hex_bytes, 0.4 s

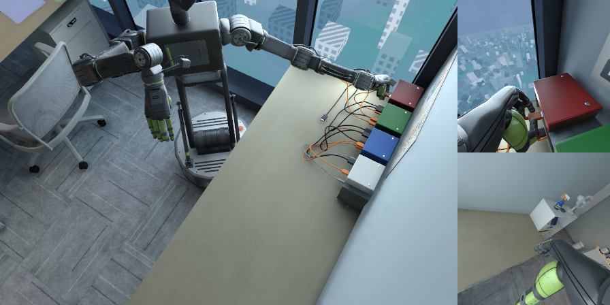R -272 1000 613, 0 100 0, 10 0 -100, 96, tips 15 -12 123, 21 106 124, 4 106 125, -13 107 122, -28 104 102. L 574 1377 934, 42 88 -23, -48 -1 -88, 4, tips 15 -34 106, 18 -60 110, 6 -45 62, -10 -43 56, -22 -42 51. Base. Camera 1526, -7 89 44, 100 8 0

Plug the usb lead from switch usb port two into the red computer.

80080080080080080000080080080080080080080080080080080080080080080085A8108348218137C5FFF800800800800800800800800800800800800800800800800800800
